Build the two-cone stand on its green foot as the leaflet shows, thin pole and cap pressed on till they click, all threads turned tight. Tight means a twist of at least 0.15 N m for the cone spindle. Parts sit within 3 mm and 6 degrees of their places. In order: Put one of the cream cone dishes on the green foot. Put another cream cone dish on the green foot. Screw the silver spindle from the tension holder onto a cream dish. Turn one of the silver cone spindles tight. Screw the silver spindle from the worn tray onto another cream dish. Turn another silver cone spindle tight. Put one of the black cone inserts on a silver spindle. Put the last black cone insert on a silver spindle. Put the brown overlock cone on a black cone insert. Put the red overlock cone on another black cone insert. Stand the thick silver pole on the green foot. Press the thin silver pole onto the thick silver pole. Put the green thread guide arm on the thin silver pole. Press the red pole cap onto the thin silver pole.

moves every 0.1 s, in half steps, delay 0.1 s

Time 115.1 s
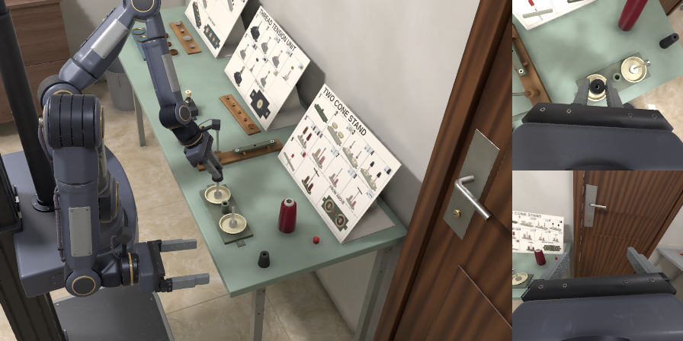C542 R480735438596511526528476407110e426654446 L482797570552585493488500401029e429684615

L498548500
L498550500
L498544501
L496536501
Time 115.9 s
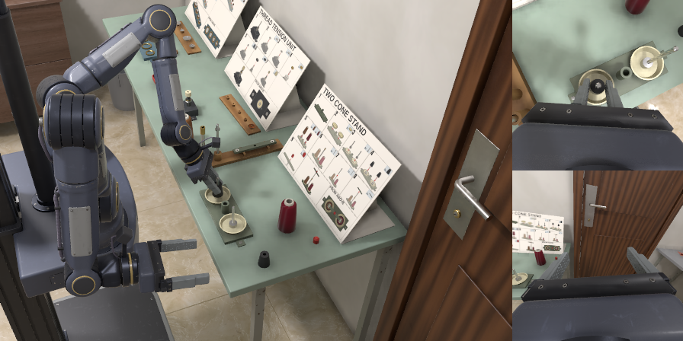C542 R480735438596511526528476407110e426654446 L482813570552585493488500401029e437701620

L500500502500500500511
hold
hold
L498500500
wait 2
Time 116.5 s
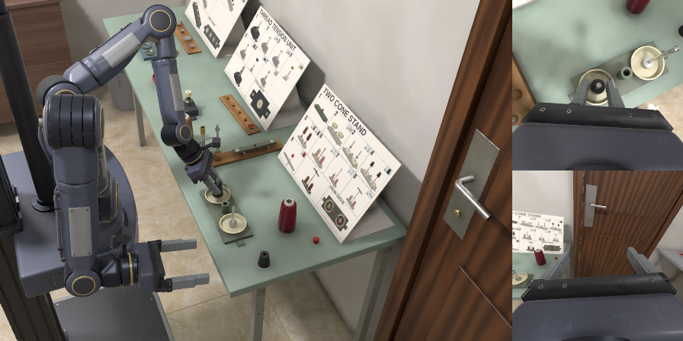C542 R480735438596511526528476407110e426654446 L482813570552585494488500401039e437702620

hold
hold
L498486501
L498468501
L496444501
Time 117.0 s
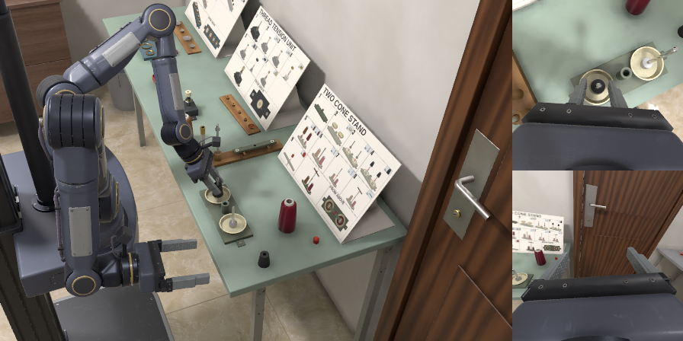C542 R480735438596511526528476407110e426654446 L482811570552585494488500401040e436701620

L493426504500498500500
L477420517500492502500
L461424531500486502500
L442436549500482500500
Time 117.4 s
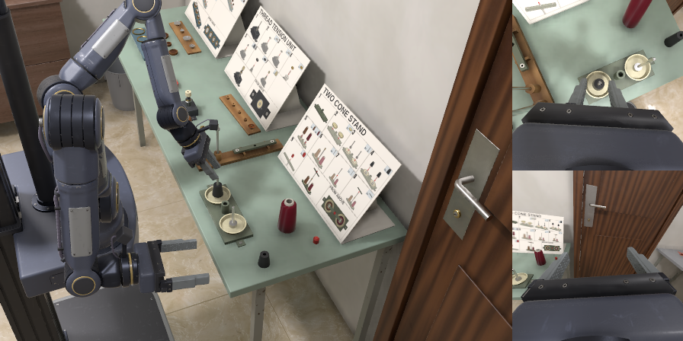C542 R480735438596511526528476407110e426654446 L479796573552585496492499400040e429685617

L429452562500480500500
L422466573500478502500
L420472581500478502500
L431478586501478502500
